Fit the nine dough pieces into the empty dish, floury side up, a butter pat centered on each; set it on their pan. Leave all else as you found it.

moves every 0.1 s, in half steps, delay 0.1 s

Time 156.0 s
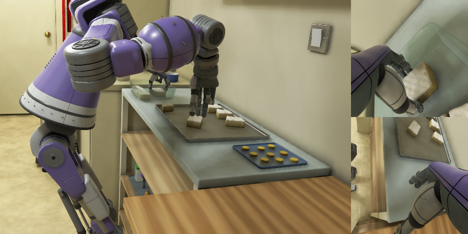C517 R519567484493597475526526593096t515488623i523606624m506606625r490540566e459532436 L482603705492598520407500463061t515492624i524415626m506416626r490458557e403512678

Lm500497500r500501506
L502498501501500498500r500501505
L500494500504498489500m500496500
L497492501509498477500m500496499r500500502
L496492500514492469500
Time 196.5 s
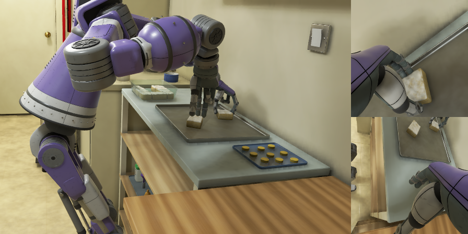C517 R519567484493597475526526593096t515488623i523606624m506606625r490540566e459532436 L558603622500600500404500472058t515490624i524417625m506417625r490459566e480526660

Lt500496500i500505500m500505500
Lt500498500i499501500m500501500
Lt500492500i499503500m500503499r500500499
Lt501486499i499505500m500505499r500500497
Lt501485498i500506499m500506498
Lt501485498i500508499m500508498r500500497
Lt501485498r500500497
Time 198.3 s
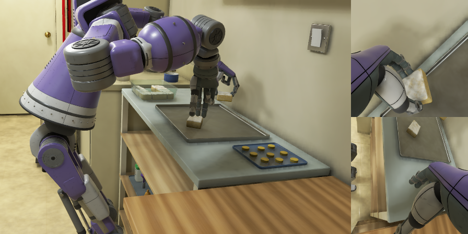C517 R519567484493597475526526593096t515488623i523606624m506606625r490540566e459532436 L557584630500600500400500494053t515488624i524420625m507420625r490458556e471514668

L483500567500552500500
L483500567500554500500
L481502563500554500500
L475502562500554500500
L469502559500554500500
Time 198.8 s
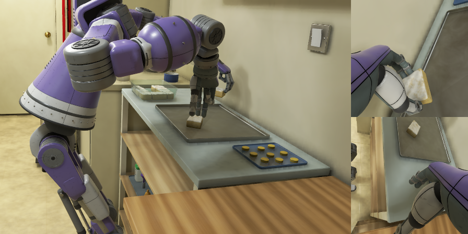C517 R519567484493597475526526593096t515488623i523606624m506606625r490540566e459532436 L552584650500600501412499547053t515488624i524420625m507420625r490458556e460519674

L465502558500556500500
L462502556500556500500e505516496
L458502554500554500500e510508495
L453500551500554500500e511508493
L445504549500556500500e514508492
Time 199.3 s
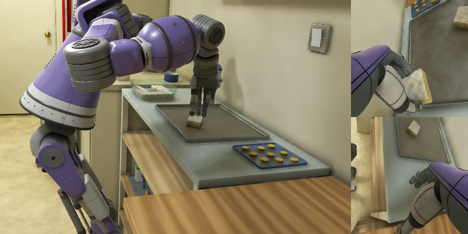C517 R519567484493597475526526593096t515488623i523606624m506606625r490540566e459532436 L543584664500600500441500581053t515488624i524420625m507420625r490458556e460523674

L440502550500556500500e513502494
L437504546502554501500
L431502545503554502500
L427500545503554502500
L420502543502554504500
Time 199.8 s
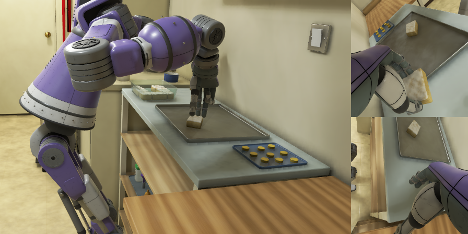C517 R519567484493597475526526593096t515488623i523606624m506606625r490540566e459532436 L524585678501600499493501600053t515488624i524420625m507420625r490458556e461524673

L414504542502556504500
L411504540502556501500
L409502539502554501500
L405502538503554502500e451484520
L401502536502554504500
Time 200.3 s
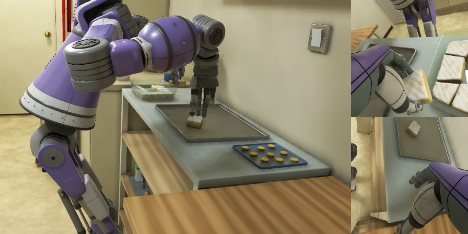C517 R519567484493597475526526593096t515488623i523606624m506606625r490540566e459532436 L501585689501600499542500591053t515488624i524420625m507420625r490458556e451522678

L403502533501552503500
L402502535502552501500
L414500530502546501500
L435500522502534501500
L463502511501520503500
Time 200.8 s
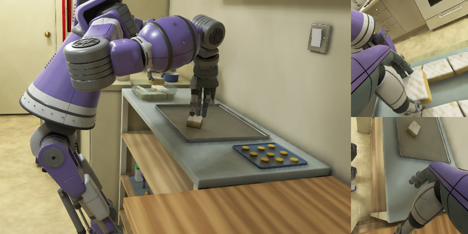C517 R519567484493597475526526593096t515488623i523606624m506606625r490540566e459532436 L476586697501600500578499563053t515488624i524420625m507420625r490458556e434520681

L484500504
hold
L500500500500500500500
hold
hold
B500502500
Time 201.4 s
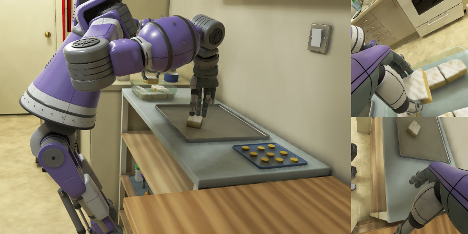C517 R519567484493597475526526593096t515488623i523606624m506606625r490540566e459532436 L473586698500600500582500557053t515488624i524420625m507420625r490458556e432520681

B500508500
B500516500
B501523500
B502528500
L501500503 B502531501
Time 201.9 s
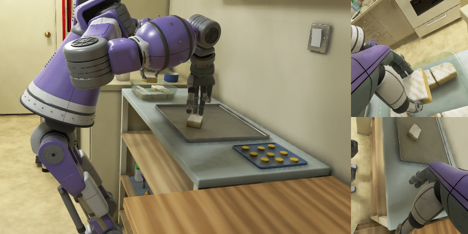C517 R517567493493597475526526593096t515488623i523606624m506606625r490540566e456532445 L470586707500600500582500557053t515488624i524420625m507420625r490458556e430520690

B501530501
B501526500
B501520500
B500511500
hold
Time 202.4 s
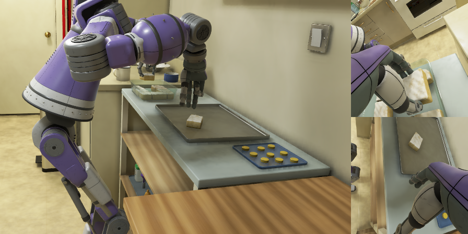C517 R513567505493596474526526593096t515488623i523606624m506606625r490540566e452532457 L466586720500600500582500558053t515488624i524420625m507420625r490458556e426520702

hold
hold
hold
hold
hold
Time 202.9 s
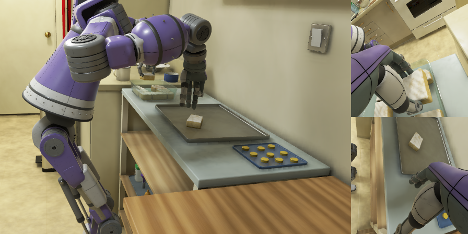C517 R513567505493596475526526593096t515488623i523606624m506606625r490540566e452532457 L466586719500600500582500558053t515488624i524420625m507420625r490458556e426520702

Lt500485498m499508499r500499499
hold
hold
L501524498
L500546496
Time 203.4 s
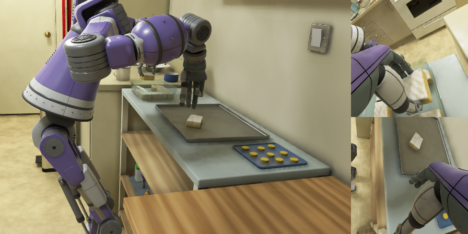C517 R513567505493597475526526593096t515488623i523606624m506606625r490540566e452532457 L466588719500600500582500558053t515488624i524420625m506420625r490457555e426520702

L502552497
L501546498
L500536500
L500526500
L500514500
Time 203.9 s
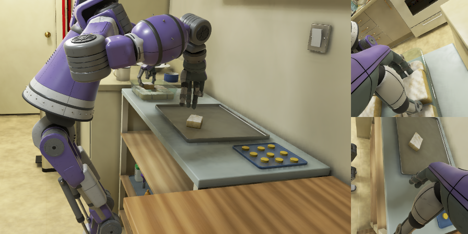C517 R513567505493597475526526593096t515488623i523606624m506606625r490540566e452532457 L466599718500600500582500558053t515488624i524420625m506420625r490457555e429524701

hold
hold
hold
L500504500t500492500i500504500m500504500
Lt501500500i500501500m500501500
Lt500501500i500499500m500499500
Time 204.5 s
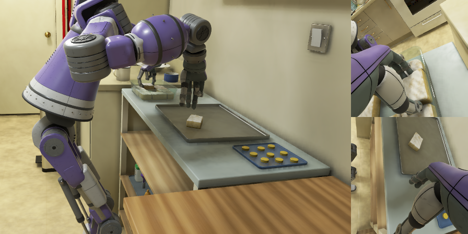C517 R513567505493597475526526593096t515488623i523606624m506606625r490540566e452532457 L466599718500600500582500558054t515489624i524420625m506420626r490457555e429525701

Lt500501500i500498500m500498500
Lt500501500i500497500m500497500
Lt500502500i500496500m500497500
Lt500505500i500493500m500495500r500502504
Lt500506500i500492500m500494500r500503506
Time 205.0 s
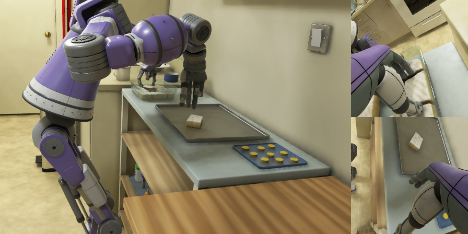C517 R513567505493597475526526593096t515488623i523606624m506606625r490540566e452532457 L467599718500600500582500558059t515491624i524416625m506417625r490457556e429525701

Li499493500m500494500r500502507
Lm500494500r500501506
L498486499m500493500r500500504
L498458499r500500503
L515432490500492500500t500498500i500502500m500499500
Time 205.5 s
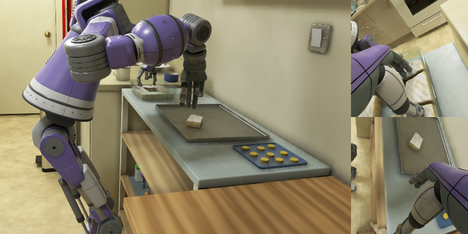C517 R513567505493596475526526593096t515488623i523606624m506606625r490540566e452532457 L466595718500600500582500558071t515496624i523410625m506410625r490460565e428523701

L544424473500480500500i500503500m500502500
L574440454500468500500m500503500e542482497
L597472439500456500500
L609494430500450500500t500499500
L610502426499448502500
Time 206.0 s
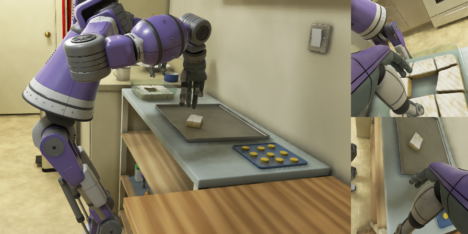C517 R513567505493596475526526593096t515488623i523606624m506606625r490540566e452532457 L487583705500600501559500580066t515494624i523412625m506413625r490459566e439521700

L610500422498446499500
L604500420499446497500e547506484
L597502416498446499500e539502486
L589502414498446499500
L580500410501446498500
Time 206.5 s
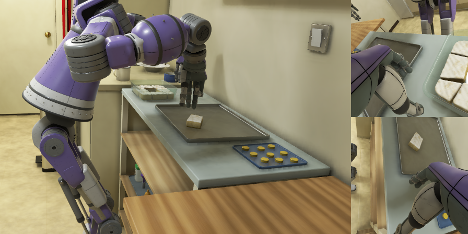C517 R513567505493596475526526593096t515488623i523606624m506606625r490540566e453532457 L514584684499600500514500599066t515493624i523413625m506413625r490459566e452523695

L571498410501446498500
L558500407499448497500e504500498
L550502402499448497500e501496498
L543502397499446497500e503494499
L532504396499446497500e505490499
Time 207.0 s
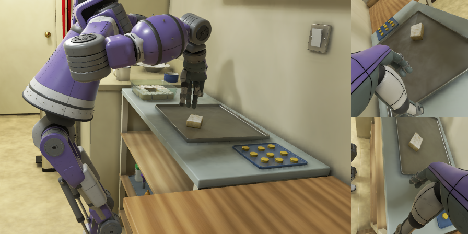C517 R513567505493597475526526593096t515488623i523606624m506606625r490540566e452532457 L530583657499600501465499593066t515493624i523413625m506413625r490459566e454522694

L521502396499448497500e508484498
L514500392499448497500e519476492
L504502393498452499500
L496500397498456499500e531486484
L491500399498456499500e534520478
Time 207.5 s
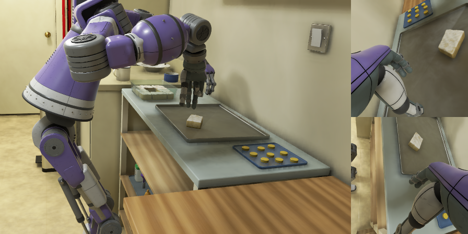C517 R513567505493596475526526593096t515488623i523606624m506606625r490540566e452532457 L532584629499600501427499568066t515493624i523413625m506413625r490459566e460517691

L488500392499452497500e546542467
L485502386501450498500e560548450
L482510382498448499500e572552431
L480522383498450499500e577552415
L481528404499460497500e564546417
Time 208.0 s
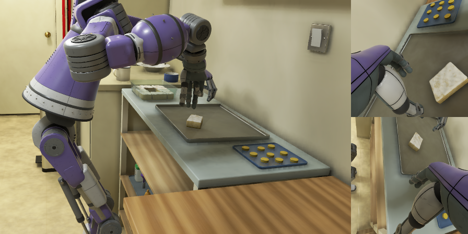C517 R513567505493596475526526593096t515488623i523606624m506606625r490540566e452532457 L528586599499600500404499529066t515493624i523413625m506413625r490459566e476530676

L485524432501472498500
L492516467500484500500
hold
hold
hold
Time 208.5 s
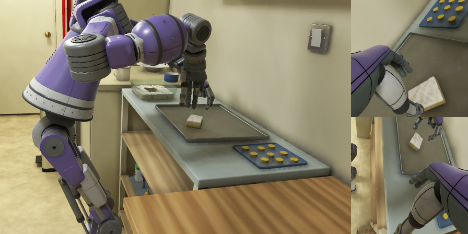C517 R513567505493596475526526593096t515488623i523606624m506606625r490540566e452532457 L526589590500600500401500515066t515493624i523413625m506413625r490459566e482535667

L500522500
L500544500
L500552500
L498546499
L498536499e498516496
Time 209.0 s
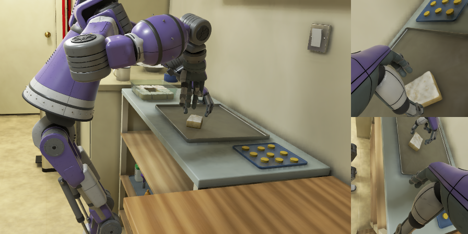C517 R513567505493597475526526593096t515488623i523606624m506606625r490540566e452532457 L526598590500600500401500516066t515493624i523413625m506413625r490459566e481539666

L500526500
L502514501
hold
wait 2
Lt500494500i500506500m500505500
hold
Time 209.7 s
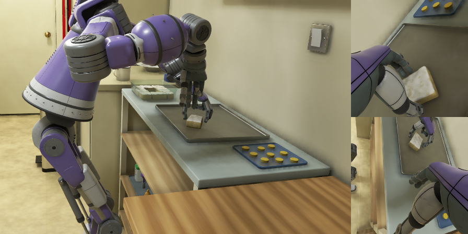C517 R513567505493597475526526593096t515488623i523606624m506606625r490540566e452532457 L526603590500600500401500516063t515492624i523414625m506414625r490459566e481542666

Li500506500m500505500
Lt500496500i500505500m500505500
Lt500496500i500505500m500505500
Lt500501500i500501500m500505500
Lt500498500m500501500
Lt500491499i500503500m500502499r500500498
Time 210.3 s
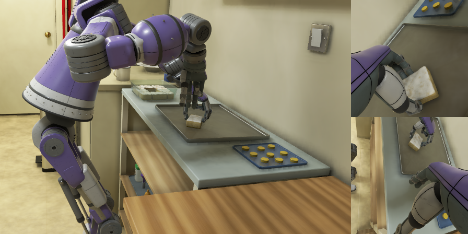C517 R513567505493597475526526593096t515488623i523606624m506606625r490540566e452532457 L526603590500600500401500516053t515489624i523421625m506421625r490459566e481542666

Lt501485499i500506500m500504499r500500497
Lt501485499i500507500m500506499
Lt501485498i500509499m500508498r500500497
L500484500i499509499r500500497
L500456500
L500426512500498500500r500500497
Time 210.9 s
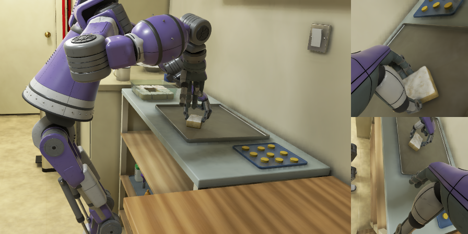C517 R513567505493597475526526593096t515488623i523606624m506606625r490540566e452532457 L526600590500600500401500516050t515486624i524421625m506421625r490459561e481540666

L497408533500494500500e497442533
L495420567500490500500e474444555
L493462605500484500500m500507499r500499498e444466574
L489494627500480500500e423482582
L484502635502478501500e410486579
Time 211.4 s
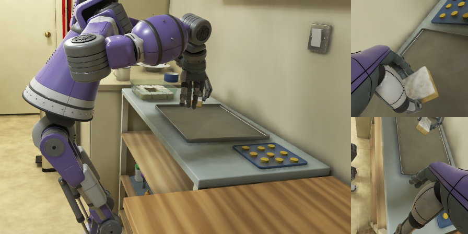C517 R513567505493597475526526593096t515488623i523606624m506606625r490540566e452532457 L525584607501600500400501506050t515486624i523421625m507421625r490459558e470530682

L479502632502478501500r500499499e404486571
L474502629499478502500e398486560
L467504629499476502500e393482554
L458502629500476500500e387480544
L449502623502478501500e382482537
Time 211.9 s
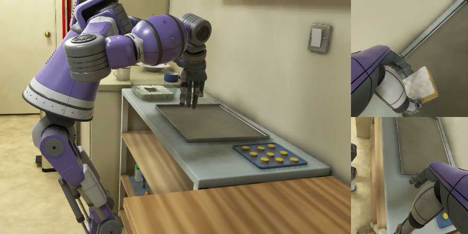C517 R513567505493597475526526593096t515488623i523606624m506606625r490540566e452532457 L519585639500600500401500487050t515486624i523421625m507421625r490458557e448526696

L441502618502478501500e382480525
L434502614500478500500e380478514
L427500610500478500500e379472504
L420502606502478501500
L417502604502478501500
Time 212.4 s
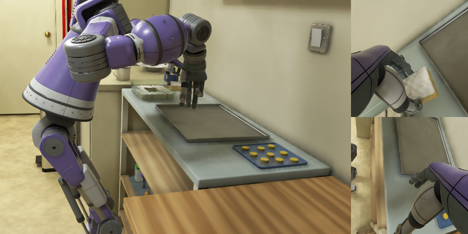C517 R513567505493597475526526593096t515488623i523606624m506606625r490540566e452532457 L502585672500600500406500467050t515486624i523421625m507421625r490458556e415520702

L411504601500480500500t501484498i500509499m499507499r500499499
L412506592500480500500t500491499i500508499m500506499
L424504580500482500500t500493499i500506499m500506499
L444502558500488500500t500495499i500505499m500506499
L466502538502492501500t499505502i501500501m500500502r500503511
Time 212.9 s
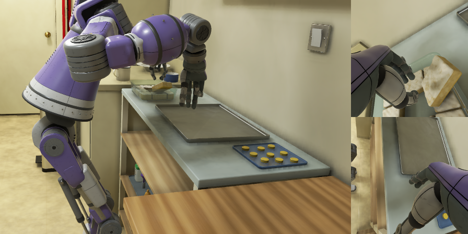C517 R513567505493597475526526593096t515488623i523606624m506606625r490540566e452532457 L478586699500600500414500449019t516467622i523434624m506433623r490457556e385513694

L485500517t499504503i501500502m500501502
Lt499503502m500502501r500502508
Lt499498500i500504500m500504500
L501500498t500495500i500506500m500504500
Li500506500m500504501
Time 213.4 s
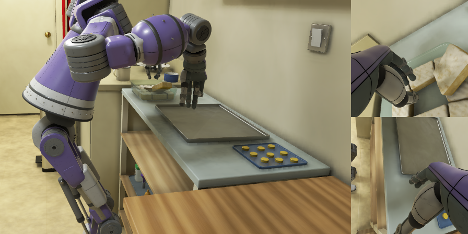C517 R513567505493597475526526593096t515488623i523606624m506606625r490540566e452532457 L475586702500600500416500447019t515470624i524436625m506436625r490460566e383512693

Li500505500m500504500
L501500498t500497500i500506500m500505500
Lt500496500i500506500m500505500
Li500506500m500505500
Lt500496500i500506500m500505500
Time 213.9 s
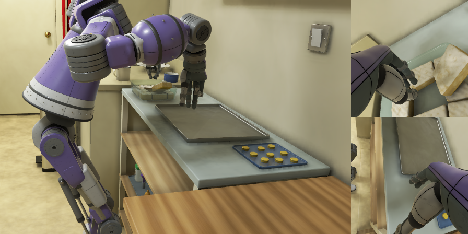C517 R513567505493597475526526593096t515488623i523606624m506606625r490540566e452532457 L475586702500600501415500447005t516464624i524445626m506443625r490460566e383512693

Lt499496500m500505500
L501500498497500501500t499502500i499495499m500496500
L510496492487498499500t500509500i500487501m500489500
L522490483475494494500t500515500i501482500m500484500
L533484476463488492500t500517500i500482500m500483500
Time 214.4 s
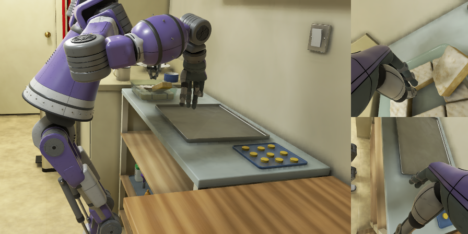C517 R513567505493597475526526593096t515488623i523606624m506606625r490540566e452532457 L476585700501600494416497446011t515466624i524440626m506439625r490460566e384512694

L540482468455486489500t500518500i499482499m500483500
L543482467453484488500t500518500i499482499m500482500
L539484470456484488500t500518500i500483500m500483500
L532486475464486490500i500489500
L521490480475490492500
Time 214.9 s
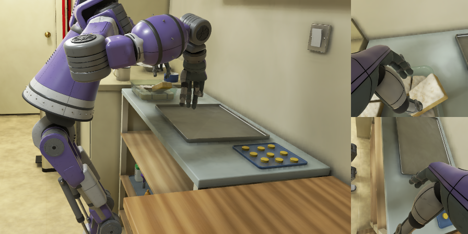C517 R513567505493597475526526593096t515488623i523606624m506606625r490540566e452532457 L487581691514589456423482439066t515494625i524412626m506412626r490460566e389513696

L512496488486494496500
hold
L500500500
hold
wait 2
L497522498503498499500
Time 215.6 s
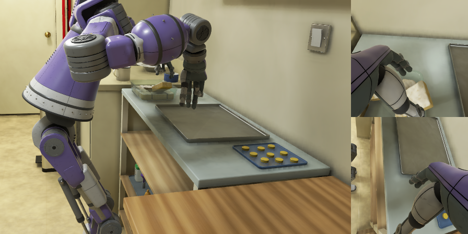C517 R513567505493597475526526593096t515488623i523606624m506606625r490540566e452532457 L490579688517584449425478438073t515498624i524409626m506409625r490460566e390514696

L491542495504496500500
L491548492
L492546493
L493536496
L495526497
